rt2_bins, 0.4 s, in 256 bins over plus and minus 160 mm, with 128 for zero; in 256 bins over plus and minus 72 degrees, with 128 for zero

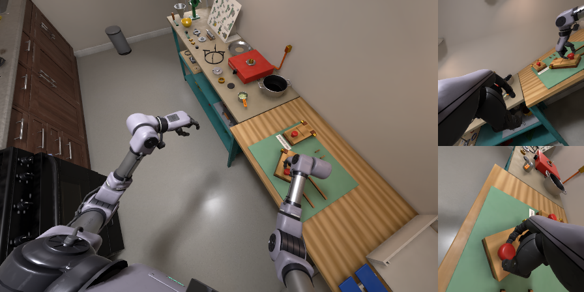R 567 -241 946, -20 -17 -97, 84 47 -25, 17, tips 14 25 124, 22 69 125, 5 45 63, -12 42 56, -28 40 51. L 499 275 1147, 28 -20 -94, -77 53 -34, 24, tips 15 -20 125, 23 -73 125, 5 -44 74, -11 -40 66, -27 -38 59. Base. Camera 217 24 1720, 40 17 -90, 38 -92 0

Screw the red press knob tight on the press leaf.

0 126 126 128 128 128 70 250 128 128 128 128 128 128 128 128 128 128 128 128 128 128 128 128 128 128 128 128 128 191 128 128 128 128 128 128 128 128 128 128 128 128 128 128 128 128 128 128
